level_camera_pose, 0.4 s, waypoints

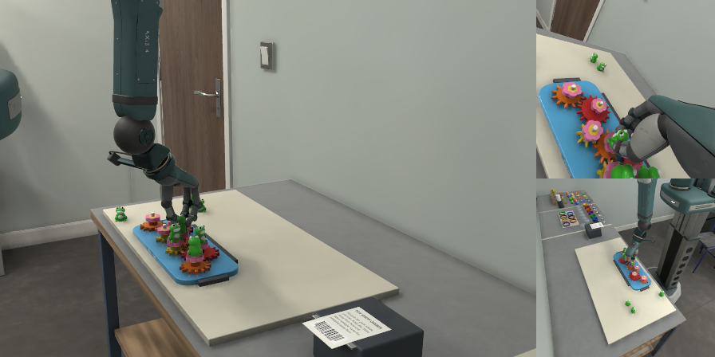R -184 422 1174, 0 100 0, 67 -1 75, 10, tips 15 32 124, 24 57 125, 7 58 125. Base. Camera 503, 0 27 96, 100 0 0
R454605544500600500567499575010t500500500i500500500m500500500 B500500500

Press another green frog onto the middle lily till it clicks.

R454605544500600500567500575000t502513496i499494498m500494498
